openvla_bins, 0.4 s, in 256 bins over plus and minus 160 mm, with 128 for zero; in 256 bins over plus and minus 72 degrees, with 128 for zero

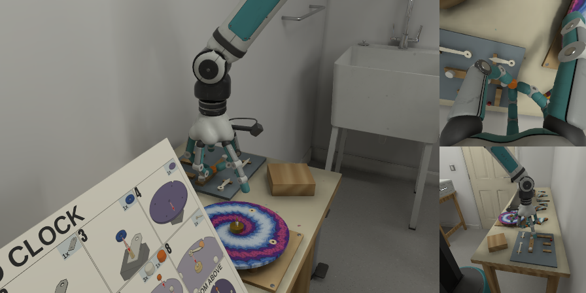R -16 58 957, 0 90 44, -93 15 -33, 14, tips 0 -15 132, 105 -34 135, 9 12 132, -9 13 133, -104 -34 137. Base. Camera 524, 1 -90 -43

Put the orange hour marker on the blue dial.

121 153 58 128 97 114 20 128 128 128 128 128 128 128 128 128 128 128 128 128 128 128 128 128 128
